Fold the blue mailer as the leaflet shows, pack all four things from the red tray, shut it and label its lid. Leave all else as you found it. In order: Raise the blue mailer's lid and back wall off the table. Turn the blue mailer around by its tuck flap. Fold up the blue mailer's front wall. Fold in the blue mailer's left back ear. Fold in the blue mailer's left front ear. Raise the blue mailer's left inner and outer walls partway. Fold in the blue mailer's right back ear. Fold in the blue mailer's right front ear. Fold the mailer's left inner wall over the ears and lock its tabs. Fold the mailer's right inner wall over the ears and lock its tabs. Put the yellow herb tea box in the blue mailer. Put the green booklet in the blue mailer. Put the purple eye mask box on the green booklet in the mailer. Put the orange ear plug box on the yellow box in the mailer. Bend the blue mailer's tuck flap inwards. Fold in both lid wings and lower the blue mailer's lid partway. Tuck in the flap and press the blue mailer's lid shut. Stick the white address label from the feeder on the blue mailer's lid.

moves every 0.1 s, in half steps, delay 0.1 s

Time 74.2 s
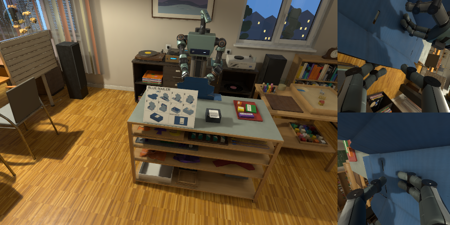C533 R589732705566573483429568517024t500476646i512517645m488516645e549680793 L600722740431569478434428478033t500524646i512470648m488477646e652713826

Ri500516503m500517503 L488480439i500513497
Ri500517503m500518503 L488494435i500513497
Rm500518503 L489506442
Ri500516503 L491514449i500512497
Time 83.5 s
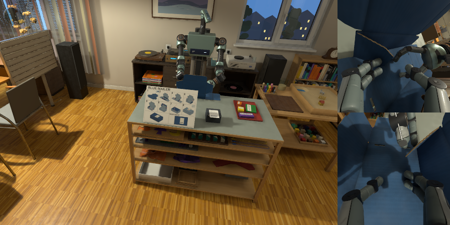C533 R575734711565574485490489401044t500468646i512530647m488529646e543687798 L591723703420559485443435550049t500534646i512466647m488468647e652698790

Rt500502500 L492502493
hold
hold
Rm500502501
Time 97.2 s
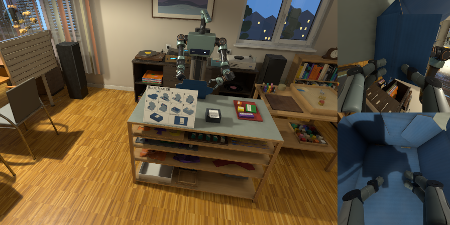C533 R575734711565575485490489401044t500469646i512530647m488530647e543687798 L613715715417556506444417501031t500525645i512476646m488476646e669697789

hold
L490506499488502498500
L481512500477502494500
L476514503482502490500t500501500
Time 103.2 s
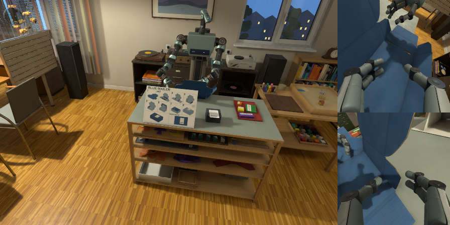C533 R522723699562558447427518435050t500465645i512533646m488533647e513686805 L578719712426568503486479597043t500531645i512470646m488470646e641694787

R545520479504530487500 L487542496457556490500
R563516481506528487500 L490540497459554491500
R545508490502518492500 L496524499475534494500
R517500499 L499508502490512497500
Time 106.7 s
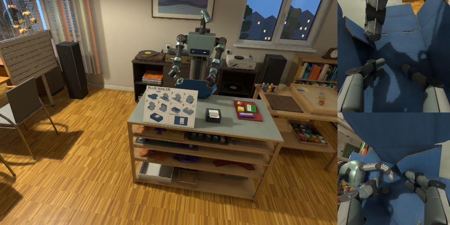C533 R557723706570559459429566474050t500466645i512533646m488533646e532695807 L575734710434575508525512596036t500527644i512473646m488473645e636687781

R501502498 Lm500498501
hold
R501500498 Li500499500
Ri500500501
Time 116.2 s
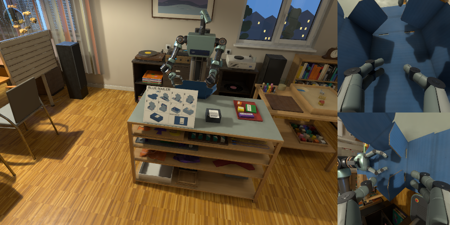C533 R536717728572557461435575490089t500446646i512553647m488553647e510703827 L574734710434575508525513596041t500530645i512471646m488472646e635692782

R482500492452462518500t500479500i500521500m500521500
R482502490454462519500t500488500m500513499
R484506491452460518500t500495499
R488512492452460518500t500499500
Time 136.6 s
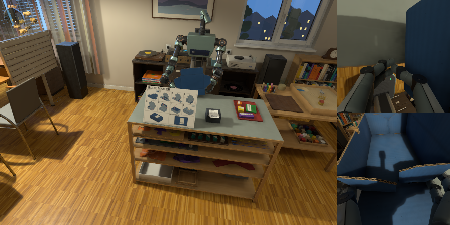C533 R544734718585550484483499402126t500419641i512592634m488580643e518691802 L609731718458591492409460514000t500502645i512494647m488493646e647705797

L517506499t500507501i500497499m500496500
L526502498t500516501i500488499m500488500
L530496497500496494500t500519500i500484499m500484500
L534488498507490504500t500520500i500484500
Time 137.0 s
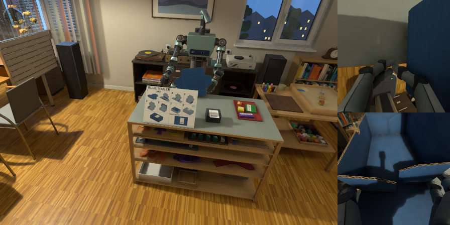C533 R546734718585550484483499402126t500419641i512592634m488580643e519692802 L613732718460591492409462513000t500507645i512492647m488489646e650705796

L535486501516482516500t500516499
L537486504523474526500t500512499
L534488505526470536500
L530484505527470538500t500504500
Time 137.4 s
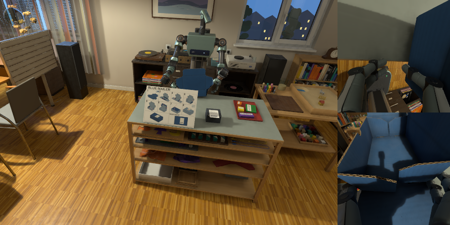C533 R547734718585550483481499402126t500420642i512592635m488580643e520692803 L620729718451587496413451498034t500528645i512477647m488477647e662704794

Rt500527509i500479510m500475508 L527480507529468539500t500501501
L527478509530470537500t500498501
L527478509529470539500t500495501
Rt500525508i500481510m500476508 L527478509527468538500t500495500
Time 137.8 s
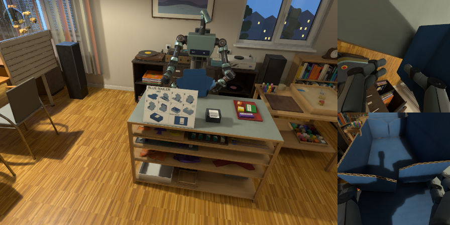C533 R547734718585550483481499402126t500420642i512592635m488580643e520692803 L626724719427568498437431464037t500530645i512476647m488476647e683702798

L526478511527468538500t500496500
Rt500523508i500482509m500477508 L522478509526472538500
L518480508525474533500
Rt500521507i500484508 L513488504516484522500
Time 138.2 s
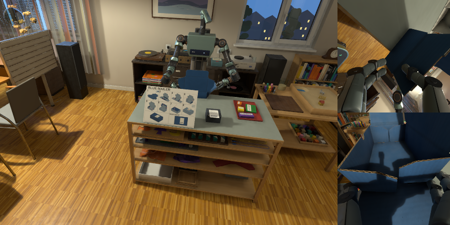C533 R547734718585550483481498402126t500421642i512591635m488581643e520693803 L631720721413549493464428441032t500526645i512476647m488476647e692700803

Rt500520507i500485507m500478507
Rt500519506
Ri500486507 L497498501
Rt500519507i500503498m500479507
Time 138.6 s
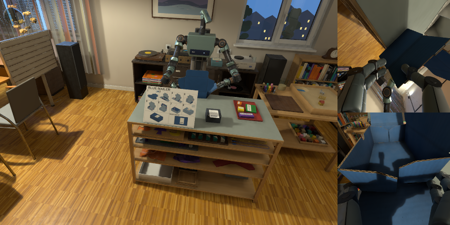C533 R547734718585550483481498402126t500420642i512591635m488580643e520692803 L632719721409541489476429434032t500525645i512476647m488476647e695700806

Ri500505497
Ri500506497
Rt500518506i500505497m500477508
Rt500517506m500476508
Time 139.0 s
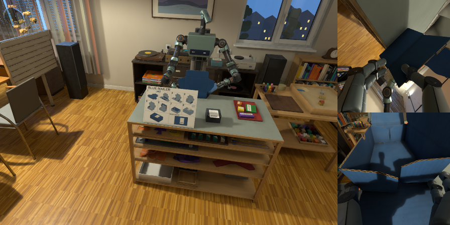C533 R547734718585550483481499402126t500422643i512596632m488582642e520692803 L632718721409541489476429434032t500525645i512476647m488476647e695700806

Ri500498501
hold
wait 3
L486494504491504495500
L473490504482510492500
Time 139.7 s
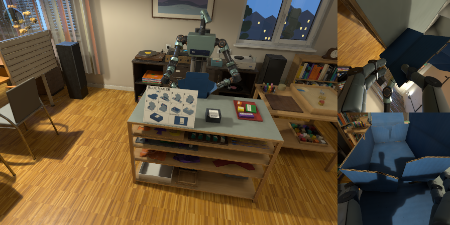C533 R547734718585550483481499402126t500422643i512596632m488582643e520692803 L632718721409541489475429434032t500525645i512476647m488476647e695700806

L467488504478512491500
L468488502478514491500
L469488498476518490500
Ri500497502 L470490495474522489500
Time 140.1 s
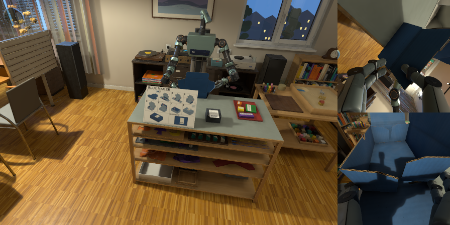C533 R547734718585550483481499402126t500422643i512596632m488582643e520692803 L625716721412546491464421449032t500525645i512476647m488476647e689702803

Ri500495503 L469494492472524489500
Ri500494503 L469494492472524489500
L471494493474522489500
Ri500494503 L475498494475520492500
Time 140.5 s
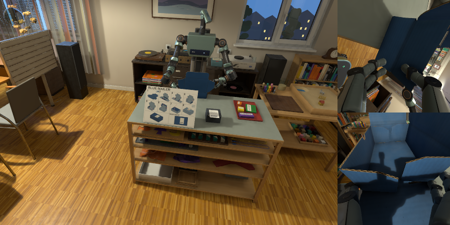C533 R547734718585550483481499402126t500422643i512595633m488582643e520692803 L620715720414551496452417471031t500525645i512476647m488476647e682703799

Ri500494502m500481506 L475500494477520493500
L473500493477518493500
L476506496475512492500t500501501
L479510501473506491500
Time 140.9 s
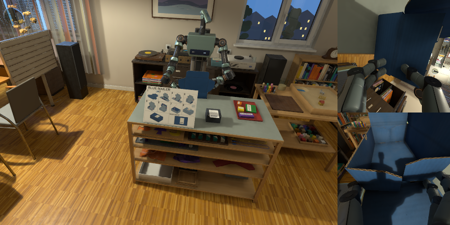C533 R547734718585550482481497402126t500427646i512589635m488573646e520693803 L614715718417555499445417494031t500524645i512476647m488476647e675703795

L478510503482502490500
Ri500506497 L476508503492500487500
L475508505497500482500
L477506505500500481500
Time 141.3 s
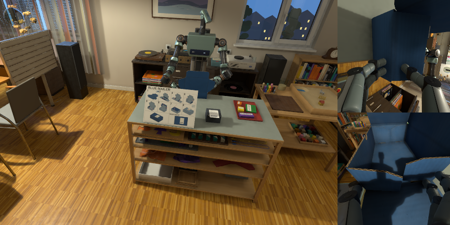C533 R547734718585550483481497402126t500428646i512589635m488572646e519692803 L610717718421561493439421507031t500525646i512476647m488476647e669705797

Ri500506497m500489503 L482506505499500472500
Ri500504498 L487508502497500465500
Ri500501500m500490503 L491514501498498468500t500502500
L493520502499498472500
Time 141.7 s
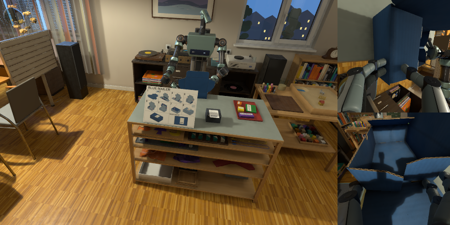C533 R547734718585550483482497402126t500429646i512596632m488572646e520692803 L607719719434575492425435508031t500524646i512476647m488476647e659705796

L496516501500500481500
hold
hold
L497520501500496487500
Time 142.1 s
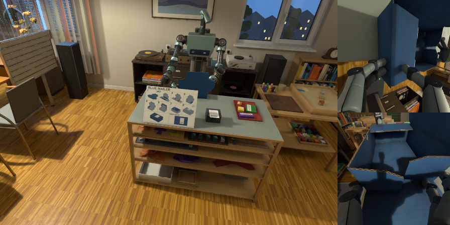C533 R547734718585549483482497402126t500429646i512595633m488571646e520692803 L606721719444583491417445509032t500526645i512476647m488476647e652705795

L496532501499494477500t500500501
L494538500500496475500
L496540501499498477500t500498500i500502500m500502500
L499536502499498483500t500493498i500505499m500504499
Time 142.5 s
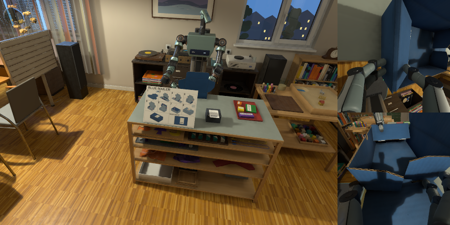C533 R547734718585549483482498402126t500429646i512595633m488571646e520692803 L605725719455588489411455507035t500528646i512476647m488476647e645705797

L501532503500498487500t500492498
L502520501t500492498i500505499m500505499
hold
Lt500498500i500501500m500502500
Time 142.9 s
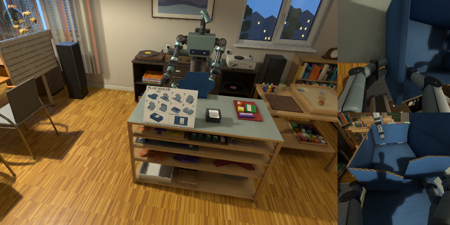C533 R547734718585549483482498402126t500429646i512595633m488571647e520692803 L605731719463592488407464507027t500523645i512480646m488478646e641705799

Lt500500501
Lt500499500i500501500m500502500
L501508503t500492497i500506498m500507498
L503512503t500489496i500507498m500508498
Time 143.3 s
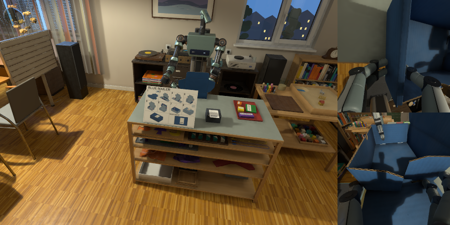C533 R547734718585549483482498402126t500429646i512595633m488571647e520692803 L606731719464592488407464507027t500524645i512480646m488479646e641705799

L506510502t500489496i500508498m500509498
L506506502502500501500t500491497i500507498m500509498
Lt500492498i500507498m500508498
Lt500493498i500507498m500508498
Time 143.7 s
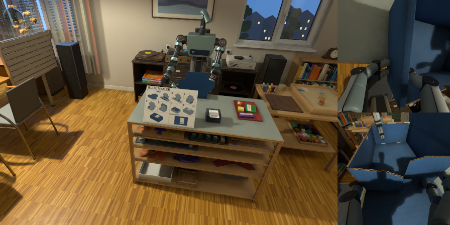C533 R547734718585549483482498402126t500429646i512595633m488571647e520692803 L607732719464592488407464507012t500515642i512486644m488485644e642705799

Lt500493498i500508498m500509498
Lt500493498i500509498m500510498
Lt500493498i500509498m500511497
Lt500491497i500510497m500512496
Lt500489496i500511496m500512496
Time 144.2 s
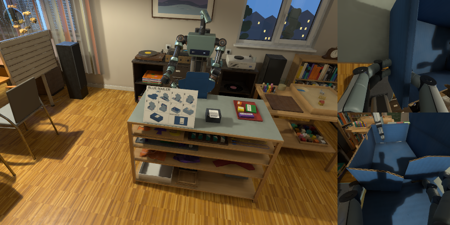C533 R547734718585550483482498402126t500429646i512595633m488571647e520692803 L607732719464593488407465507006t500512643i512489644m488488645e642705799

Lt500488495i500512496m500513495
Lt500487495m500514495
Li500513495
hold
Lt500487494
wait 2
R500506500t500505501m500495501
R497506501t500501500m500500501
R489504503t500498499i500502499m500502500
R478500503t500497499i500504498m500503500
R458490505t500496498i500505497m500505499
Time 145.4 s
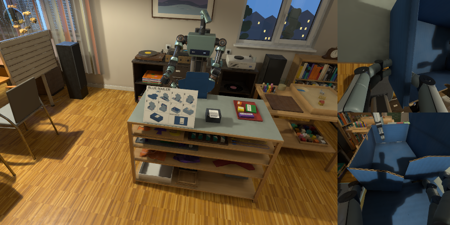C533 R546734718586549484482498402126t500428646i512596633m488572647e519692803 L607732719464592488407464507005t500512643i512490645m488489645e641705799

R443478507t500487492i500504497m500514492
R450448505t500477485i500503498m500528482
R465432503t500476483i500502498m500526482
R482450503t500482487m500518487
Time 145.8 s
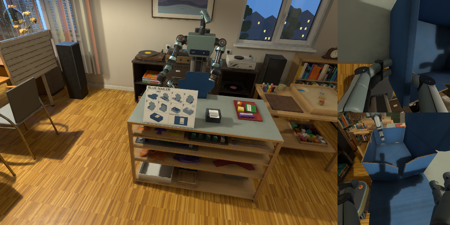C533 R535725719585550484481500402126t500408633i512602629m488596634e512689803 L606732719464593489407464507005t500512643i512490645m488489645e641705799

Rm500507495 Lt500485493m500514494
Ri500501499
hold
Rt500499499
hold
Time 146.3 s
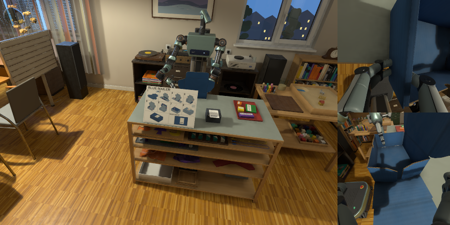C533 R534723719585550484481500402126t500398626i512602629m488603629e512689803 L606732719464592489407464507005t500512643i512490645m488489645e641705799

Rt500501501i500499501m500498501
Rt500507507i500493506m500492506
Rt500516514i500483512m500482512
Rt500523517i500476515m500476515
Rt500521514i500478513m500478513
hold
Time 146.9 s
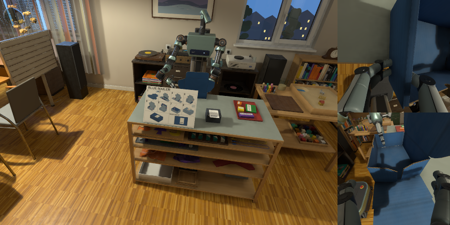C533 R534723719585550484481500402126t500415640i512584641m488584641e512689803 L606732719464592489407464507005t500512643i512490645m488489645e641705799

hold
Rt500502501
Ri500499500
R520478502505506497500t500508500i500491500m500492500 L502502501500502500500t500489495i500509497m500511496
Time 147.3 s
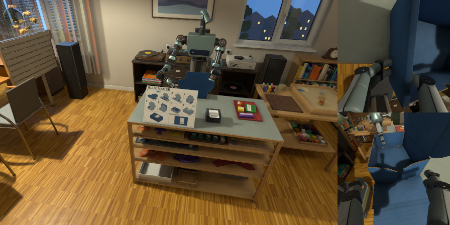C533 R534723719585550484481500402126t500425646i512574647m488574647e512689803 L606732719464592489407464507005t500512643i512490645m488489645e641705799

R551444504515514494500t500512500i500488500m500488500 L504502495502508501500t500491497i500507498m500509497
R577428502525522489500i500489500 L506502489502512501500t500493498i500506499m500508498
R589436497533526483500t500509499i500490499m500490499 L507502485499514502500t500494498i500505499m500507498
R592454488536524480500t500507499i500490499m500489499 L506502487499512502500t500494498i500504499m500505498
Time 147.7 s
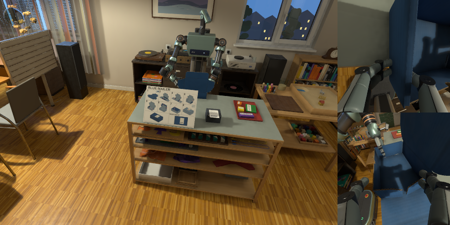C533 R546712719586547480470514406108t500436646i512562647m488562647e515693806 L607732718463593491407464513006t500513644i512490645m488489645e642704797

R587466480534518480500t500506500i500489500m500489500 Lt500494498i500503499
R581476478533514481500t500506500i500488500m500488500 Lt500495498m500504498
R576482479533512481500t500507500i500488500m500487500 Li500502499m500503499
R574488480534512480500t500508500i500488500m500488500
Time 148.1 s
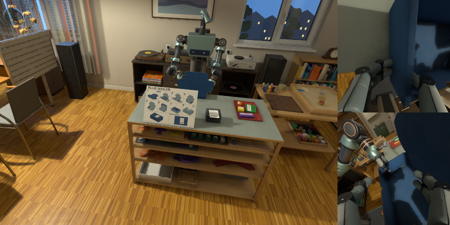C533 R564705714589540480462542418087t500444646i512548647m488549647e526695804 L607732716462592493408464517007t500514645i512490645m488490645e644703795

R572494479534514480500t500508500i500488500m500488500 Lt500494498i500503499m500504499
R569496481533514481500t500508500i500488500m500488500
R568498484533514481500t500509500i500488500m500488500
R564502485533514481500t500509500i500488500m500488500 Li500502500
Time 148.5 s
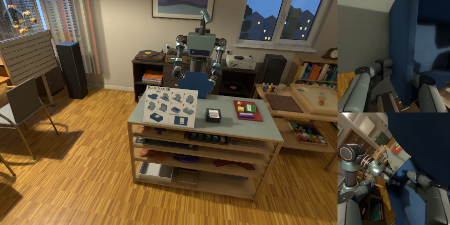C533 R582704709593531480464570439061t500455646i512533647m488533647e538693800 L607732716462592493408464517007t500514645i512490645m488490645e644703795

R561506486533512481500t500509500i500494500m500494500
R559506486533512481500t500512500i500495500m500495500
R559510488533514481500t500512500i500496500m500496500
R556512491533514481500t500512500
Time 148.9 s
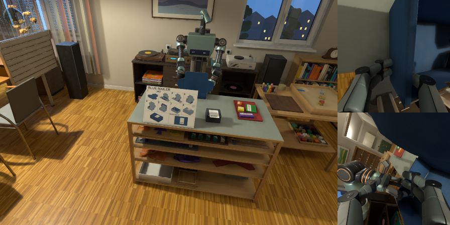C533 R593705706595524479469586459043t500466646i512526647m488526647e544692798 L607732716462592493408464517007t500514645i512490645m488490645e644703795

R553514492533514481500t500502499i500496499m500497499
R542510493526510485500t500504499i500494499m500495499
R520504498513506492500i500499500m500499500
Rt500506499i500498500m500498500
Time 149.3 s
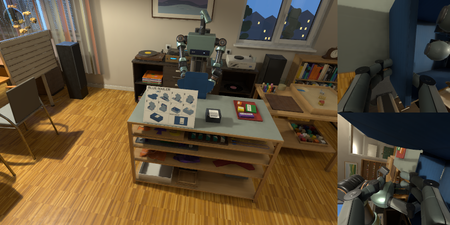C533 R603708704595517475478596481030t500474645i512520646m488521646e550692799 L607732716462592493408464517007t500514645i512490646m488490645e644703795

Rt500508498i500497499m500496499
Rt500499500i500501500m500501500
Rt500499502i500503501m500503501
Rt500497502i500504501
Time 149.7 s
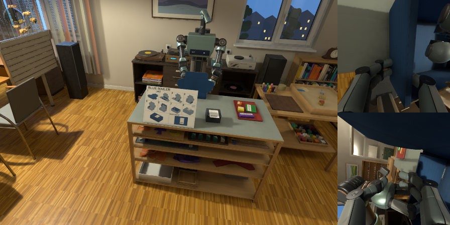C533 R603708704595517474478596482025t500477644i512520646m488520646e550692799 L607732716462592493408464517007t500514645i512490646m488490645e644703795

hold
hold
R499510502500496500500
R499522502500492500500
R499526502
